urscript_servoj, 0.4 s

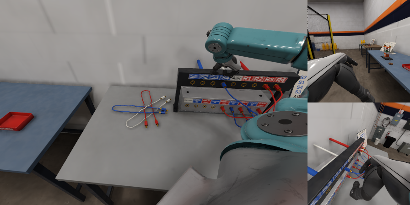R joints 60 104 -55 116 63 -108 155, 284 -628 1146, 33 -24 -91, -73 -68 -9, 16, tips 17 25 106, 17 69 108, 6 43 74. L joints -36 42 38 134 19 -48 86, 391 474 1066, 68 -21 -70, -52 -82 -26, 72, tips 15 12 123, 16 -106 124, 6 -44 74. Torso joints 386. Base. Head -42 42. Camera 101 -58 1450, 55 -50 -67, -67 -74 0
servoj([1.0530, 1.8120, -0.9517, 2.0217, 1.1066, -1.8825, 2.7083]) # right
rq_move(211) # right
set_thumb([0.017, 0.025, 0.106]) # right
set_index([0.017, 0.069, 0.108]) # right
set_middle([0.006, 0.043, 0.074]) # right
servoj([-0.6341, 0.7387, 0.6616, 2.3422, 0.3356, -0.8392, 1.5025]) # left
rq_move(64) # left
set_thumb([0.015, 0.012, 0.123]) # left
set_index([0.016, -0.106, 0.124]) # left
set_middle([0.006, -0.044, 0.074]) # left
set_torso([0.386])
set_base([0.000, 0.000, 0.0000])
set_head([-0.7332, 0.7346])

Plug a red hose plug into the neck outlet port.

servoj([1.0524, 1.8082, -0.9502, 2.0196, 1.1050, -1.8859, 2.7077]) # right
rq_move(212) # right
set_middle([0.006, 0.044, 0.073]) # right
servoj([-0.6319, 0.7408, 0.6597, 2.3405, 0.3358, -0.8403, 1.5030]) # left
set_base([0.089, 0.036, 0.0066])
set_head([-0.7316, 0.7343])
